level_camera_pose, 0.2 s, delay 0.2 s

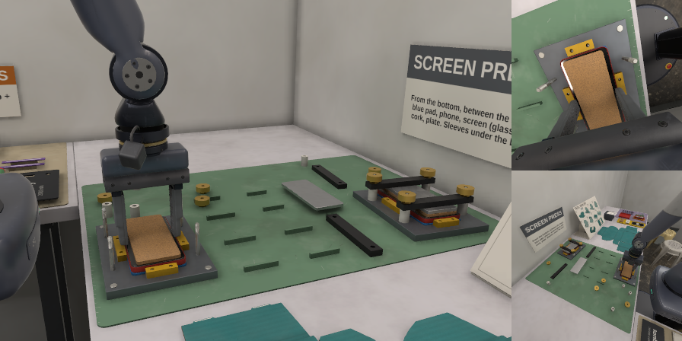R -149 283 590, 0 100 0, -93 0 -37, 63. Base. Camera 320, 0 31 95, 100 -1 0
R463571397500600500407500463063 B500500500

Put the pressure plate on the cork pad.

R465566399
